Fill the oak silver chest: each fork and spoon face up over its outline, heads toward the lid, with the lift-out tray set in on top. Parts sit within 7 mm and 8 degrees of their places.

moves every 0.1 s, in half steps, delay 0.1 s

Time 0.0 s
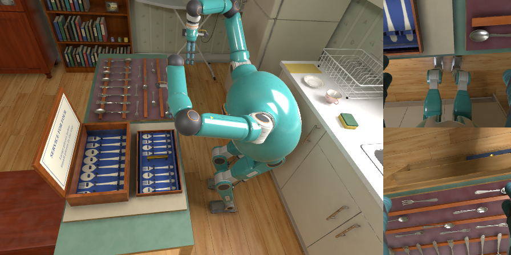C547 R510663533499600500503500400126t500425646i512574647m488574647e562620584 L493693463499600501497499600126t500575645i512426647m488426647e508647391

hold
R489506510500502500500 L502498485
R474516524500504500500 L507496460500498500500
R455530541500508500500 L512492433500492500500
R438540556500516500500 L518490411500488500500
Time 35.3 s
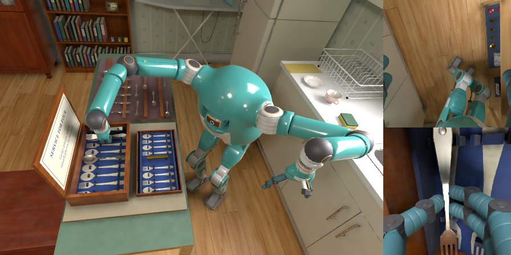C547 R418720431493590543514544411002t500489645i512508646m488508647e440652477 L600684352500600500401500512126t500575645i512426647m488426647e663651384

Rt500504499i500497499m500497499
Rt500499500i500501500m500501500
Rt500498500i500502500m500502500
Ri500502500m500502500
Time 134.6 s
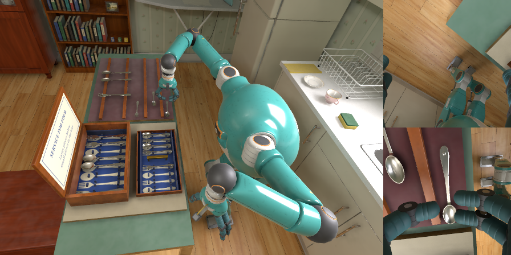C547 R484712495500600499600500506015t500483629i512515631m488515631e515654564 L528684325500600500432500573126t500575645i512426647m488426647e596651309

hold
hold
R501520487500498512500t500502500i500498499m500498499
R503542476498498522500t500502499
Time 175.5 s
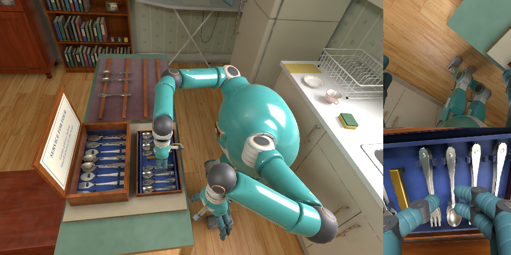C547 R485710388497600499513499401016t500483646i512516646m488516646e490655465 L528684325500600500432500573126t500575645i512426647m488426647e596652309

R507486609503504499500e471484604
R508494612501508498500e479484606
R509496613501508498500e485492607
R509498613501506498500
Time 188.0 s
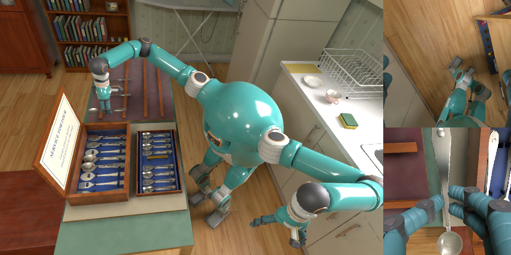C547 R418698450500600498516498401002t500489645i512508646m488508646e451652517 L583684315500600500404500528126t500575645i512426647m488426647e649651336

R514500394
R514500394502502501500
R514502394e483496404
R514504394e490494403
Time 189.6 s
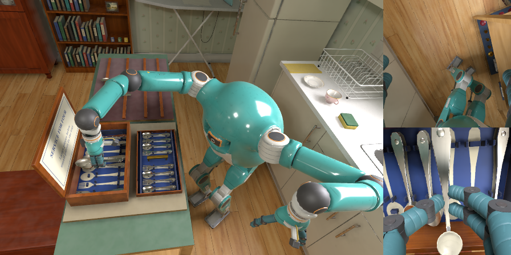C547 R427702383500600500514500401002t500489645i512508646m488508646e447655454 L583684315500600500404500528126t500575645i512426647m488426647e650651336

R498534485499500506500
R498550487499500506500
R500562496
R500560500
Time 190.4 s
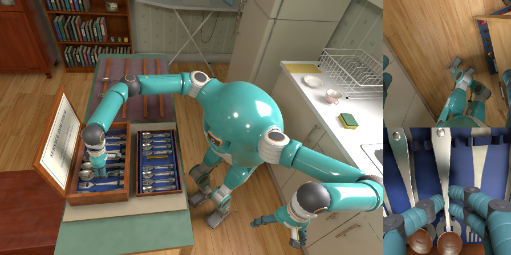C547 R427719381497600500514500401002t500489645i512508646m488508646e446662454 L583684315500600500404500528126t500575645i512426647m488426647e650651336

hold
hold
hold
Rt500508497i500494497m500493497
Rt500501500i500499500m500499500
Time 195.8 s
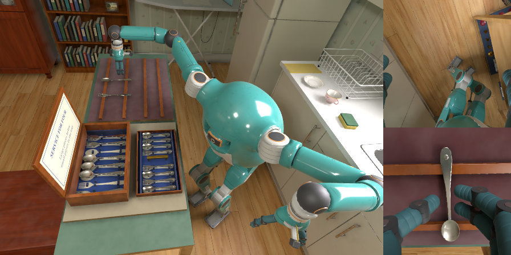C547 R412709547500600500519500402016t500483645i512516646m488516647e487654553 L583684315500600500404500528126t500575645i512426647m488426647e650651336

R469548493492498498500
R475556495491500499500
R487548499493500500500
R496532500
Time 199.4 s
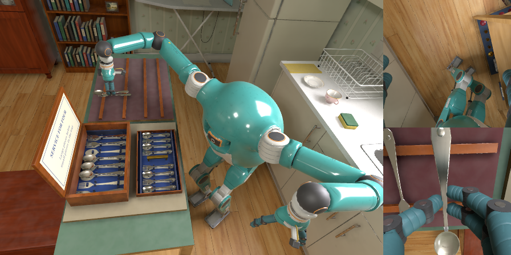C547 R414701486501600497518497402002t500487645i512507646m488506646e469652540 L583684315500600500404500528126t500575645i512426647m488426647e650651336

R516498395
R516498395502502501500
R513496396e456492434
R513496396
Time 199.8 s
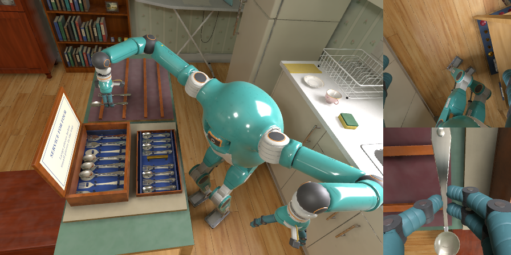C547 R417700462501600499517498401002t500487645i512507646m488506646e458652528 L583684315500600500404500528126t500575645i512426647m488426647e650651336

R513498396500500500500
R515502397
R514502394502500501500
R514502394
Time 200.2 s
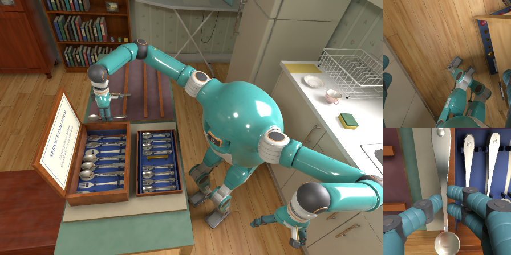C547 R420700439501600499517499401002t500487645i512507646m488506646e449650511 L583684315500600500404500528126t500575645i512426647m488426647e650651336

R515504397500502500500e479492406
R513506401500502500500
R511504416
R509504438
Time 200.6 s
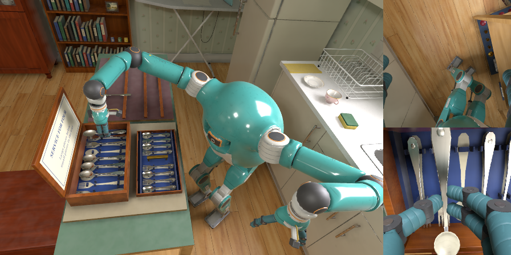C547 R423701419501600500516500401002t500487645i512507646m488506646e444649490 L583684315500600500404500528126t500575645i512426647m488426647e650651336

R505502468
hold
hold
hold
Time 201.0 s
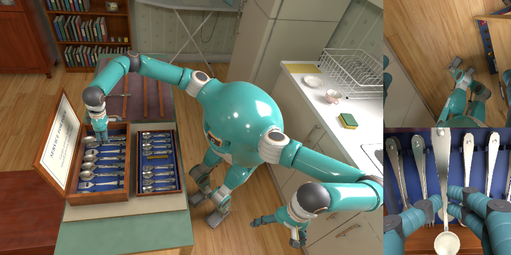C547 R424701411501600500516500401002t500487645i512507646m488506646e444650482 L583684315500600500404500528126t500575645i512426647m488426647e650651336

R493518500501500503500
R488538500500500504500
R493554500
R497558501501500503500
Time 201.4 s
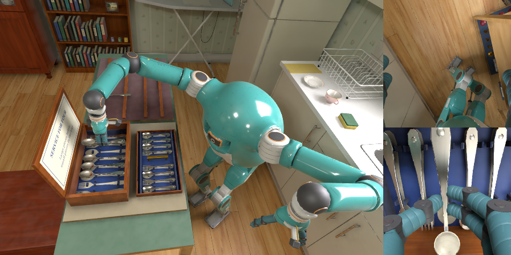C547 R423707411499600500516500401002t500487645i512507646m488506646e443652483 L583684315500600500404500528126t500575645i512426647m488426647e650651336

R500556500501500503500
R500546500499500502500e497510501
R500532500
R500518500
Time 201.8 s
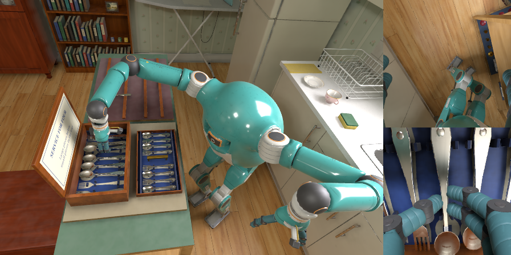C547 R422718411498600500516501401002t500487645i512507646m488506646e442656483 L583684315500600500404500528126t500575645i512426647m488426647e650651336

R502510501
Rt500515493m500487494
hold
hold
Rt500508497i500494498m500493497
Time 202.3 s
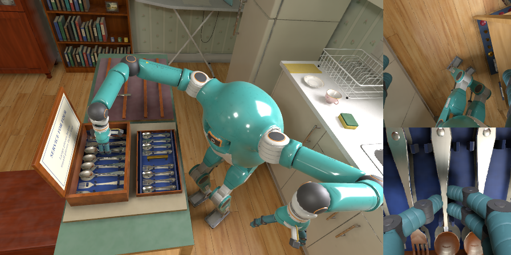C547 R423720411498600500516500401002t500487645i512507646m488506646e442657484 L583684315500600500404500528126t500575645i512426647m488426647e650651336

Rt500501500i500499500m500499500
Rt500499500i500501500m500501500
Rt500498500i500503500m500503500
Rt500497499i500504499m500504499
Rt500496500i500507500m500509500
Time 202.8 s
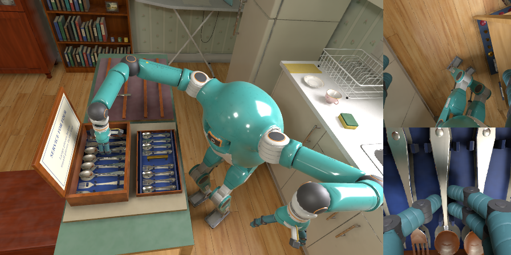C547 R423720411498600500516500401006t500485646i512508646m488508647e442657484 L583684315500600500404500528126t500575645i512426647m488426647e650651336

Rt500497500m500507500
Rt500501500i500505501
Rt500501500m500502500
hold
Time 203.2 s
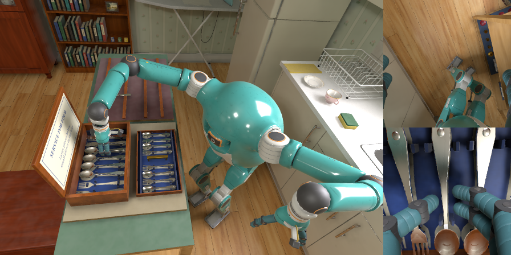C547 R423720411498600500516500401016t500482645i512515646m488515647e442656484 L583684315500600500404500528126t500575645i512426647m488426647e650651336

R500488500
R500464500
R498438499
R500416500
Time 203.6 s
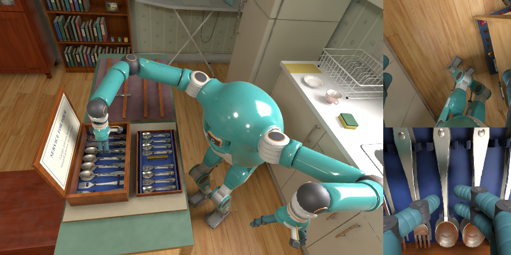C547 R422714411498600500516500401016t500483645i512516647m488516647e442655484 L583684315500600500404500528126t500575645i512426647m488426647e650651336

R500414507
R500434523
R498462550e508482542
R494486580e511488572
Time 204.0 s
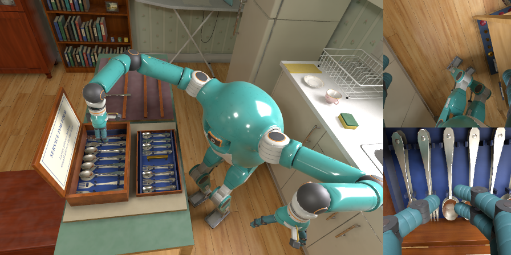C547 R422698414498600500516500401016t500483645i512516647m488516647e444650485 L583684315500600500404500528126t500575645i512426647m488426647e650651336

R494500599
R497510603501500498500
R495514602
R495514602
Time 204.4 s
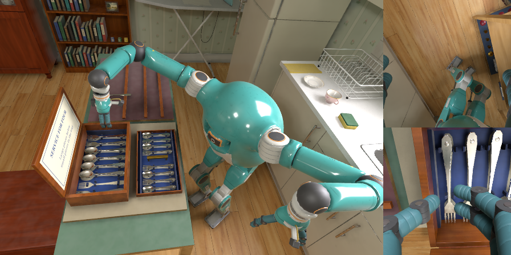C547 R421699436498600500516500401016t500483645i512516647m488516647e447649503 L583684315500600500404500528126t500575645i512426647m488426647e650651336

R495514602
R495514602501498498500
R495514602
R495514602499500497500
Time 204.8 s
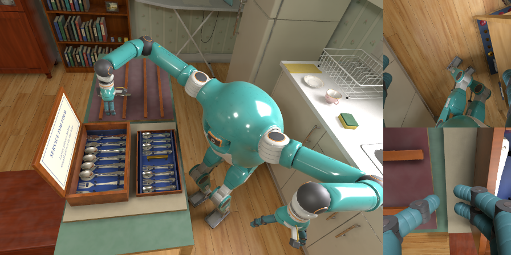C547 R420702458499600500517500401016t500483645i512516647m488516647e455651522 L583684315500600500404500528126t500575645i512426647m488426647e650651336

R495512602
R494514604
R494514604
R495514602e552508550
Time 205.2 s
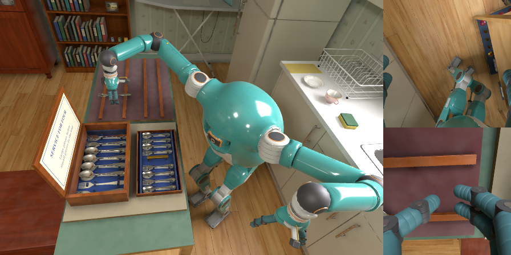C547 R419705481500600500516500401016t500483645i512516647m488516647e466652537 L583684315500600500404500528126t500575645i512426647m488426647e650651336

R495512602e549512543
R495514602
R495512590
R496510572
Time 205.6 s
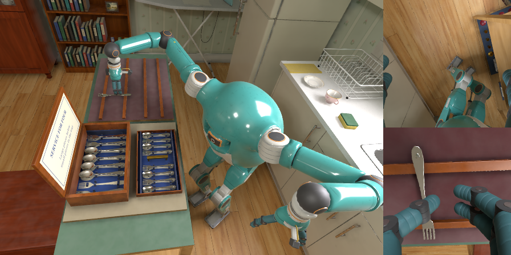C547 R418708504500600500516500401016t500483645i512516647m488516647e478654547 L583684315500600500404500528126t500575645i512426647m488426647e650651336

R498506546
R499502518
hold
R500500500
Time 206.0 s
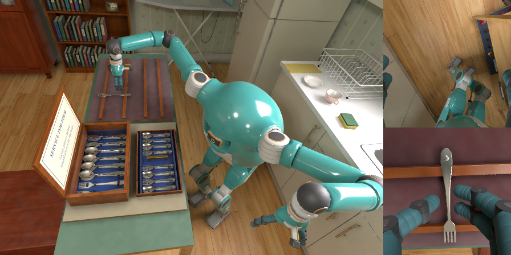C547 R418709512500600500516500401016t500483645i512516647m488516647e482654550 L583684315500600500404500528126t500575645i512426647m488426647e650651336

R500500500
R489508498498500499500t500499500i500501500m500501500
R473522495494500499500
R466538494492500498500i500501500
R468552495491502499500
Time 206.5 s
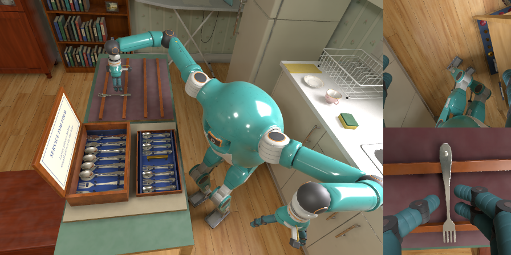C547 R415711512500600498516498401017t500482645i512516647m488516647e480654549 L583684315500600500404500528126t500575645i512426647m488426647e650651336

R477552496493502500500
R491540499
R500524500
hold
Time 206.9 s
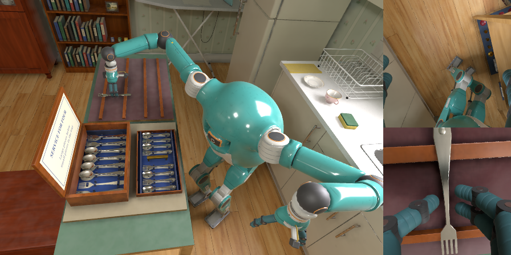C547 R410722511501600493516493401018t500482645i512517647m488517647e477654547 L583684315500600500404500528126t500575645i512426647m488426647e650651336

R500502500
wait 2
Rt500504500i500495500m500494500
hold
Rt500505500i500495500
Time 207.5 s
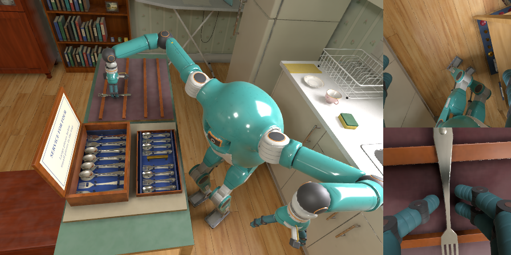C547 R410723511501600494516494401017t500482645i512516647m488516647e477654547 L583684315500600500404500528126t500575645i512426647m488426647e650651336

Rt500505500i500495500m500494500
Rt500505500i500495500m500494500
Rt500505500i500495500m500494500
Rt500506500i500494500
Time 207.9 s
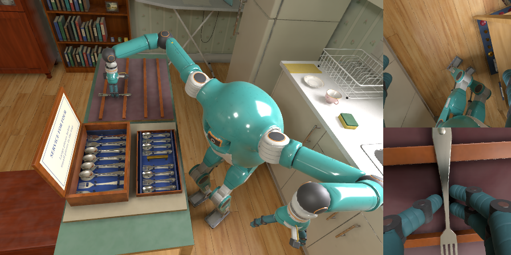C547 R410723511501600494516494401007t500486646i512510647m488509647e477654547 L583684315500600500404500528126t500575645i512426647m488426647e650651336

Rt500507497i500496498m500495497
Rt500512494i500492496m500491495
Rt500517491i500488493m500487493
R499502497i500489494m500488494
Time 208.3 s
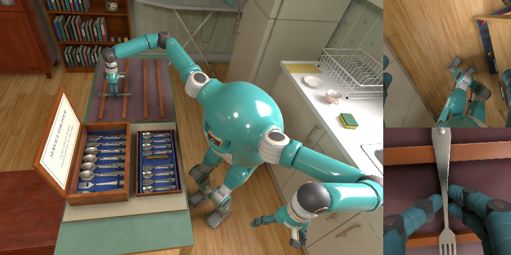C547 R410723511501600494515494401003t500487646i512508647m488507647e477654547 L583684315500600500404500528126t500575645i512426647m488426647e650651336

Ri500488494m500487494
Ri500488495
hold
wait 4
R500482500
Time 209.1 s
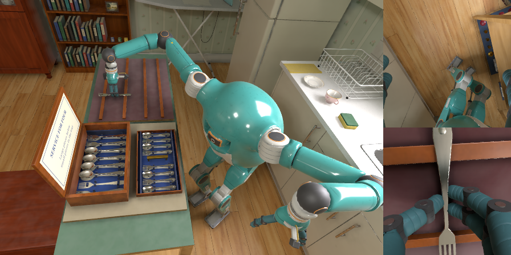C547 R410723511501600493516493401002t500488645i512508646m488506646e477654547 L583684315500600500404500528126t500575645i512426647m488426647e650651336

R501458498
R502428489e499506502
R503410476
R506416450
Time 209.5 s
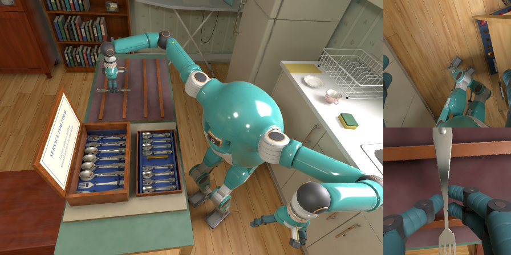C547 R410711509501600493515493401002t500488645i512507646m488506646e477654547 L583684315500600500404500528126t500575645i512426647m488426647e650651336

R510438425503500499500
R513464405
R516484395
R516496391503498499500
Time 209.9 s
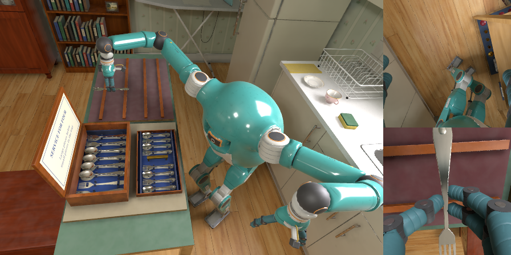C547 R412700494501600494516494401002t500488645i512507646m488506646e471653542 L583684315500600500404500528126t500575645i512426647m488426647e650651336

R515500390
R515500390
R516500391500500500500
R516498391
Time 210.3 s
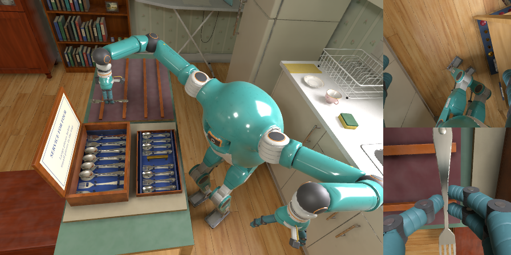C547 R416699467501600496516496401002t500488645i512507646m488506646e461651531 L583684315500600500404500528126t500575645i512426647m488426647e650651336

R516500391502500501500
R515498390e459490417
R515498390e465486414
R516498391500500500500
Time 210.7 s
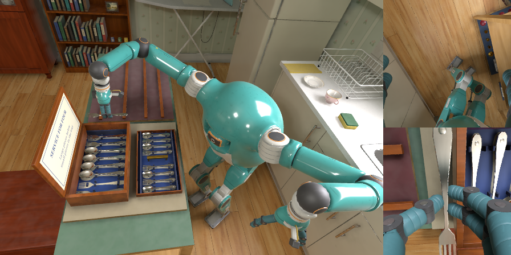C547 R420699443500600497516497401002t500488645i512508646m488506646e451650515 L583684315500600500404500528126t500575645i512426647m488426647e650651336

R516500391502500501500
R516500391502500501500
R516500391
R515502390500500500500e494496396
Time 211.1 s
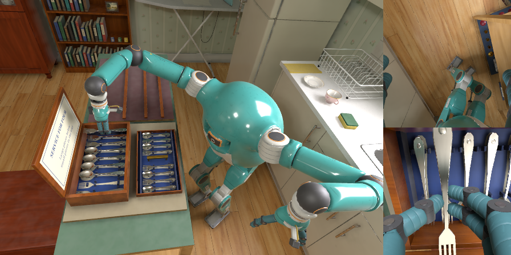C547 R423699419500600499516499401002t500488645i512508646m488506646e445649494 L583684315500600500404500528126t500575645i512426647m488426647e650651336

R515504390502498501500e502498392
R515504390e510502394
R516506391e517502389
R515508393502500501500
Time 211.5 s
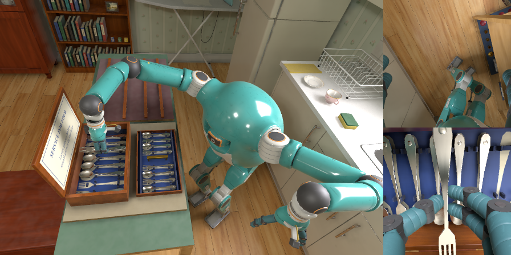C547 R427700394500600500517500401002t500488645i512508646m488506646e445649469 L583684315500600500404500528126t500575645i512426647m488426647e650651336

R514510394
R511510411
R509506433
R504502465
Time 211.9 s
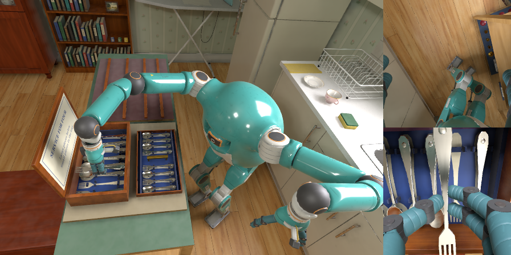C547 R430702373500600501517501401002t500488645i512508646m488506646e452652445 L583684315500600500404500528126t500575645i512426647m488426647e650651336

hold
hold
hold
R491518499
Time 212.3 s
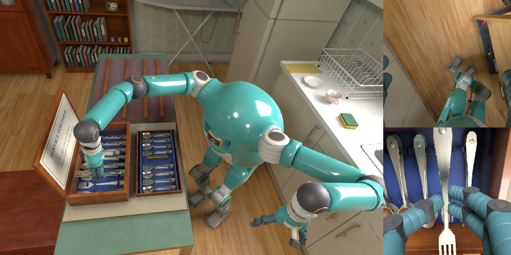C547 R430702371500600501517501401002t500488645i512508646m488506646e455653440 L583684315500600500404500528126t500575645i512426647m488426647e650651336

R484536500
R488552500
R497560501
R500556500e491524507
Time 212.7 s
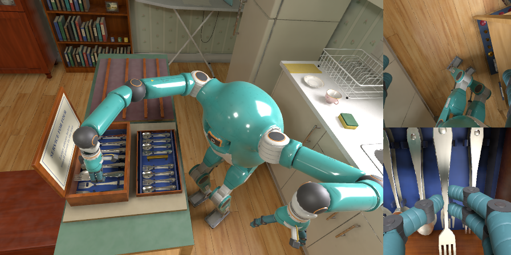C547 R428711370500600501517501401002t500488645i512508646m488506646e454657440 L583684315500600500404500528126t500575645i512426647m488426647e650651336

R500546500e495514504
R502532501
R500522500
hold
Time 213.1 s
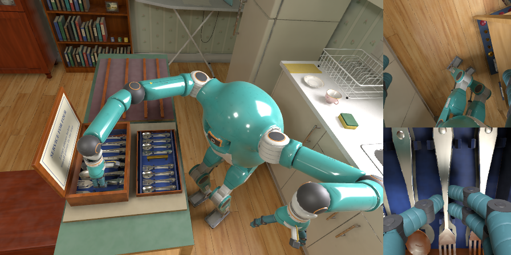C547 R428720371500600501517501401002t500488645i512508646m488506646e452661441 L583684315500600500404500528126t500575645i512426647m488426647e650651336

R500502500
hold
Ri500487494m500488495
Rt500512495i500490495m500491496
Rt500504499i500497499m500497499
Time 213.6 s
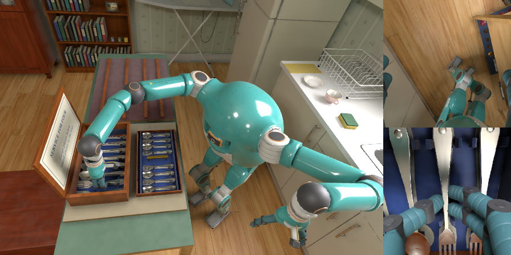C547 R428721371500600501517501401002t500488645i512507646m488507647e452661441 L583684315500600500404500528126t500575645i512426647m488426647e650651336

Rt500499500i500501500m500501500
Rt500498500i500502500m500502500
Rt500497500i500503500m500503500
Rt500496500i500504500m500504500
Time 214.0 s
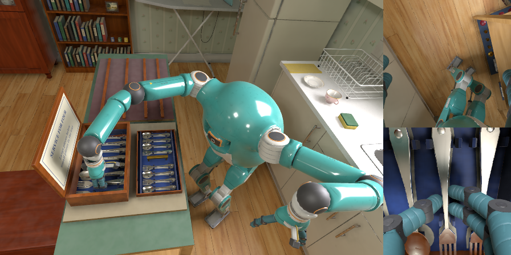C547 R428721371500600501517501401006t500486646i512509647m488508647e452661441 L583684315500600500404500528126t500575645i512426647m488426647e650651336

Rt500496500i500506500m500507500
Rt500499500
hold
hold
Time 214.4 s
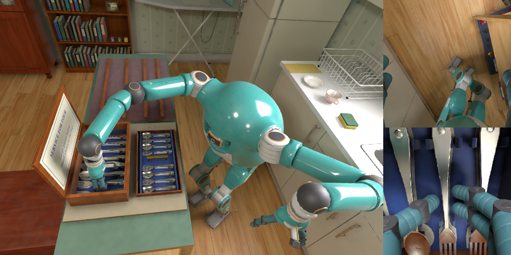C547 R428720371500600501517501401015t500482646i512514647m488514647e452661441 L583684315500600500404500528126t500575645i512426647m488426647e650651336

Ri500501500
hold
R500496500
R500478500
R500452500
